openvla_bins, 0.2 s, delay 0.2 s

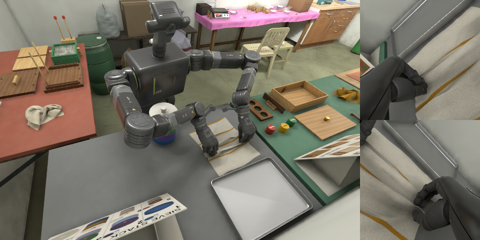R 144 150 871, 2 75 66, 60 52 -61, 10, tips 16 37 123, 23 62 125, 6 62 124, -10 41 59, -21 41 54. L 322 104 928, -3 73 69, -38 -64 66, 0, tips 15 -44 125, 22 -52 126, 4 -48 125, -13 -47 122, -28 -49 109. Base. Camera 736, 5 -70 -72

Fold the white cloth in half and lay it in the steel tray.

128 128 128 128 128 128 39 128 128 128 128 128 128 128 127 128 128 128 129 129 128 129 121 116 132 130 127 129 0 128 127 128 128 129 128 128 129 128 128 128 128 128 128 128 128 128 128
